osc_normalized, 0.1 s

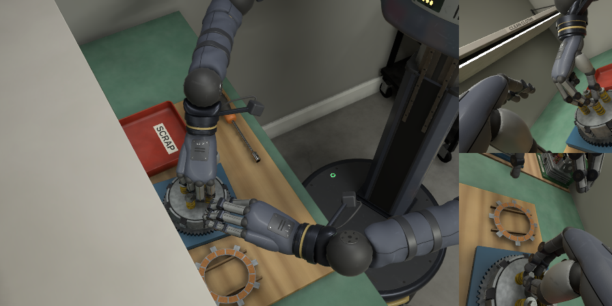R 557 -210 116, 0 -1 -100, 83 55 0, 5, tips 17 36 124, 23 54 125, 6 57 126, -9 41 61, -21 40 55. L 610 -92 185, 15 -60 -78, -19 76 -62, 96, tips 15 12 123, 21 -106 124, 4 -106 125, -13 -107 122, -28 -104 102. Base. Camera 999 203 1117, -44 -36 -82, -63 78 0

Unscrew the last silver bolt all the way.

[-0.002, -0.002, 0.000, 0.002, 0.002, 0.300, 1.00, 0.000, 0.000, 0.000, 0.000, 0.000, 0.000, 0.000, 0.000, 0.000, 0.000, 0.000, 0.000, -0.001, 0.003, -0.006, 0.000, 0.000, 0.000, 0.000, 0.000, 0.000, -1.00, 0.000, 0.000, 0.000, 0.000, 0.000, 0.000, 0.000, 0.000, 0.000, 0.000, 0.000, 0.000, 0.000, 0.000, 0.000, 0.000, 0.000, 0.000]
